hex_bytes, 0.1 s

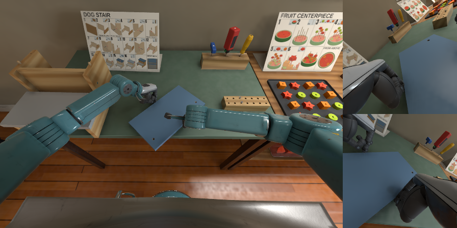R 64 556 315, -19 98 -6, 37 13 92, 0, tips 21 44 80, 17 46 124, 6 43 74. L -85 556 450, 17 98 -5, -51 5 -86, 0, tips 21 -44 80, 18 -44 123, 6 -44 75. Base. Camera 1371, 0 83 56, 100 0 0

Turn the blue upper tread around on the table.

7E98517EF800800800FFF8008008008008008008008008007FC82F7FF8097F47E0FFF8008008007FD7E4808800800800800800800
